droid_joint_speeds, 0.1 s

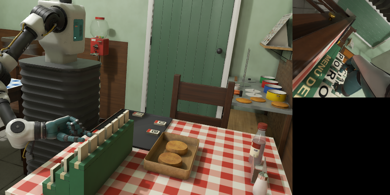R joints -18 47 67 -16 64 -39, 402 -451 84, 100 3 -2, -3 100 -2, 23, tips 16 19 124, 16 69 126, 6 45 63, -10 43 56, -22 42 51. Torso joints 340. Base. Camera 853 -1178 498, -29 91 -29, 94 33 7

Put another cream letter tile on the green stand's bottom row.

[-0.46, 0.24, 0.50, 0.37, -0.25, -0.13, 0.65, 0.000, 0.000, 0.000, -0.006, 0.031, 0.000, 0.000, -0.010, 0.035, 0.003, 0.000, 0.026, 0.004, -0.018, 0.023, 0.000, 0.000, 0.000, 0.00]
